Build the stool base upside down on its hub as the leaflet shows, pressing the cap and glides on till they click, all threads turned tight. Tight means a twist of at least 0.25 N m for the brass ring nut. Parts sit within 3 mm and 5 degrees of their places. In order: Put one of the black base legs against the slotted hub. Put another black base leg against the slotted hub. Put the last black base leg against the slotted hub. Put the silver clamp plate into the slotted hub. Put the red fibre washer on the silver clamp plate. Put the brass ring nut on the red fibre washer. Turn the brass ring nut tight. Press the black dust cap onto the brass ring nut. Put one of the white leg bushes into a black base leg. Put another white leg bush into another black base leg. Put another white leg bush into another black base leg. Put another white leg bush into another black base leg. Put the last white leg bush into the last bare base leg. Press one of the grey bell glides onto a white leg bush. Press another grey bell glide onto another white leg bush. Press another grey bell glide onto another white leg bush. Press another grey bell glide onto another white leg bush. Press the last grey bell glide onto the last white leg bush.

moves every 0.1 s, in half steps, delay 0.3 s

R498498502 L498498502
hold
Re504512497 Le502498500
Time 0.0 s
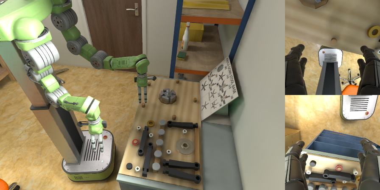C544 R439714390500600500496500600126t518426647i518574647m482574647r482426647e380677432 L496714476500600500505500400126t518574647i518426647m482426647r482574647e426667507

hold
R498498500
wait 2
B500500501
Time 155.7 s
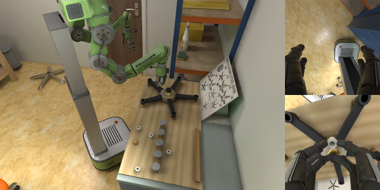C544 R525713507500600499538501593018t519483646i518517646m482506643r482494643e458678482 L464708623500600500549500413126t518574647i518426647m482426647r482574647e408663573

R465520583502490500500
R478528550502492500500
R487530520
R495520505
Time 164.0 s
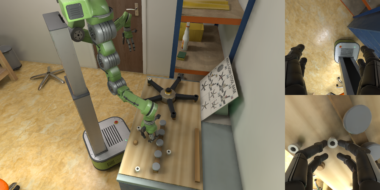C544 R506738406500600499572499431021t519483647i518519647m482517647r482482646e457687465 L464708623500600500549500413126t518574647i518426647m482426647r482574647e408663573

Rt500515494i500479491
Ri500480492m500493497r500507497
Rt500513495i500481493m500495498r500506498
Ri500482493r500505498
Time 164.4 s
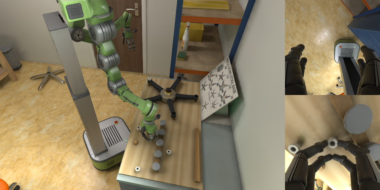C544 R505738406500600499572499431018t519484646i518518646m482505642r482493642e457687465 L464708623500600500549500413126t518574647i518426647m482426647r482574647e408663573

Rt500512496i500483494m500497499r500504499
Rt500511496i500484494r500503499
R498498502i500485495m500498499
Rt500510496i500486495m500499500r500502499
R498498500t500509497i500488496m500500501r500501500
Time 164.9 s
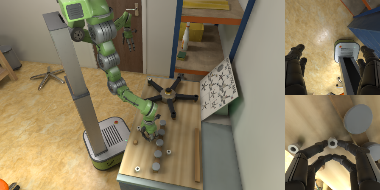C544 R505738406500600499572499431018t519484647i518518646m482505642r482493643e457687465 L464708623500600500549500413126t518574647i518426647m482426647r482574647e408663573

Rm500501500r500499500
Rt500508497i500489496m500501500
R498484502t500507498i500490497m500502501r500498501
R499456504500498500500i500491497
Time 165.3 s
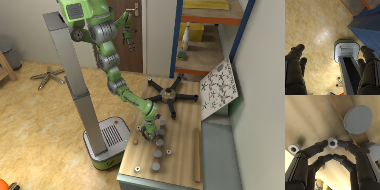C544 R506738406500600499572499431018t519484647i518518647m482507643r482492643e457687465 L464708623500600500549500413126t518574647i518426647m482426647r482574647e408663573

R507430519500492500500t500508497i500489497m500500501
R521412545500482502500i500490497
R533414570500474502500t500507497i500491497m500501500r500499500
R542434584502468500500t500505498i500492497m500503500r500498500
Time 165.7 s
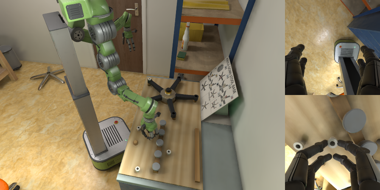C544 R506730408501600499574499433019t519483647i518518647m482508644r482491644e457686465 L464708623500600500549500413126t518574647i518426647m482426647r482574647e408663573

R547450594502462500500i500493498m500504501r500497501
R551464603502458502500i500492497m500501500r500499500
R554476613502456500500t499509497i500488496m500496499r500503499
R555488617502454500500t499510496i500485495m500493497r500506498
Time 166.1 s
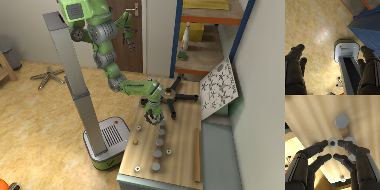C544 R516715425500600499588499452019t519484647i518519647m482510644r482489644e458681469 L464708623500600500549500413126t518574647i518426647m482426647r482574647e408663573

R557496616502452500500r500506498
R559500616502454500500i500486496m500497499r500503499
R559500616504454499500t500509497i500487496m500499500r500501500
R557500618504452499500t501508497i500488496m500501500r500499500
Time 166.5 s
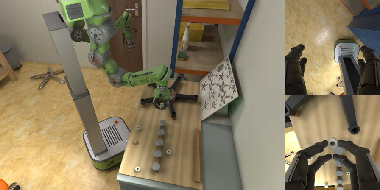C544 R528711449500600499599500484018t518484647i518518647m482506643r482492643e460677473 L464708623500600500549500413126t518574647i518426647m482426647r482574647e408663573

R557498618502452500500i500489496m500501500
R557498618502454500500t500507498i500490497m500502501r500498501
R557498616502454498500
R557498616502452498500
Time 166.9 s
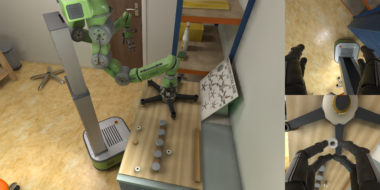C544 R542712475499600499598501519018t519484647i518518647m482507643r482491643e470676477 L464708623500600500549500413126t518574647i518426647m482426647r482574647e408663573

R557498616502452500500t500506498i500491497m500501500r500499500
R557496618504454499500t500505498i500492498m500503501r500498501
R557496618504454497500i500493498r500497501
R557498616502454498500i500494498m500503501r500497501
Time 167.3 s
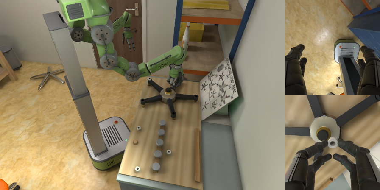C544 R555712500499600499586502552019t518484647i518518647m482508644r482490644e484673486 L464708623500600500549500413126t518574647i518426647m482426647r482574647e408663573

R554502611502456498500i500493497
R546514598504460497500i500491497m500499500r500500499
R534528574504470497500t500507498i500489497m500497499r500503499
R519536542502484498500t500509497i500487496m500495498r500505498
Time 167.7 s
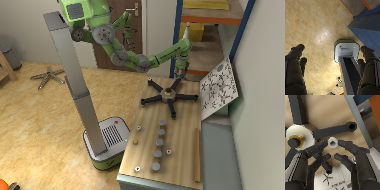C544 R568712525499600499564502577019t518484647i518519647m482511645r482487645e498665498 L464708623500600500549500413126t518574647i518426647m482426647r482574647e408663573

R506532515502492498500m500495498
R500518502t500508497i500488496m500498499r500502499
Rt500507498i499490497m500501501r500499501e496478499
Rt500506498i499491497m500503501r500497501
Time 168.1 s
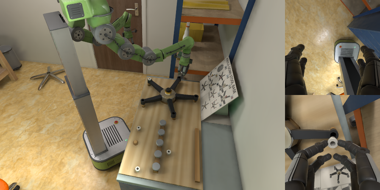C544 R573719535498600499551502586018t518484647i518518647m482507643r482491644e503659504 L464708624500600500549500413126t518574647i518426647m482426647r482574647e408663573

R498500498502500498500t500505498i499492497m500504501r500496501
Rt500504498i499494498m500504501r500496501
Ri499494498
Rt500506498i499491497m500499500r500501500
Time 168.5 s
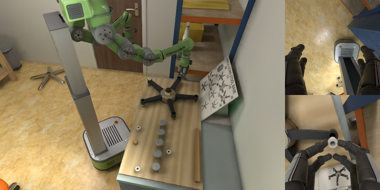C544 R573720535500600500551500586019t518484647i518518647m482509644r482489644e503660504 L464708623500600500549500413126t518574647i518426647m482426647r482574647e408663573

Rt500510497i499486495m500494498r500506498
R498496498t500513495i499482493m500490496r500510496
Rt500511496i499484494m500493497r500508497
R500498498t500509496i499486495m500498499r500502499
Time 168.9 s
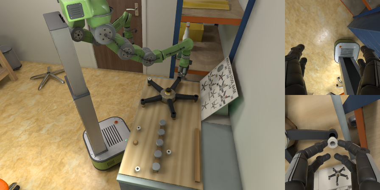C544 R573720535500600500551500586019t518484647i518518647m482509644r482489644e503660503 L464708623500600500549500413126t518574647i518426647m482426647r482574647e408663573

Rt500507497i499488496m500501500r500499500
R498498498t500506498i499490497m500503501r500497501
Rt500507498i499490497m500502501r500498501
R494502499t500508497i499488496m500500501r500501500
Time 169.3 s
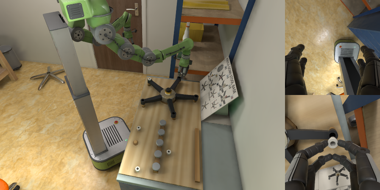C544 R574720535500600500551500586018t518484647i518518647m482506643r482492643e503660503 L464708623500600500549500413126t518574647i518426647m482426647r482574647e408663573

R488510502500502500500i499488496m500499500r500501500
R488514502i499489497
R494514501t500507498i499490497m500501500r500499501
R496512501t500506498i499491497r500498501
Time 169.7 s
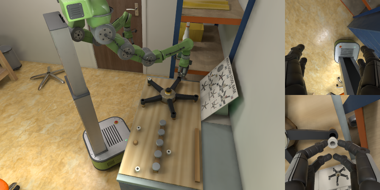C544 R573721536500600500552500586018t518484647i518518647m482507644r482491644e502661503 L464708623500600500549500413126t518574647i518426647m482426647r482574647e408663573

R498512498i499491497m500502501r500498501
R498514498t500505499i499492498m500503501r500497501
R498514498i499492498
R498514498i499493498
